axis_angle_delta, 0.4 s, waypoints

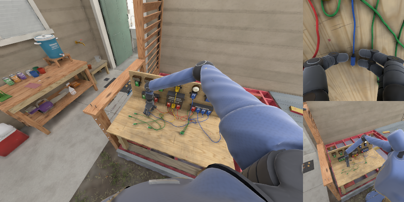R 811 -149 13, -1 1 -100, -62 79 1, 25, tips 0 -25 158, 15 23 160, -15 22 160. Camera 138 -23 910, 68 -15 -72, -21 -98 0

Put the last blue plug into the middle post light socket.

position: 0.0 0.1 -1.3; rotation: 0.61 -0.78 0.17 0.1; gripper: 2.4; thumb: 0.0 0.1 0.1; index: 0.0 0.0 0.0; middle: 0.0 0.0 0.0
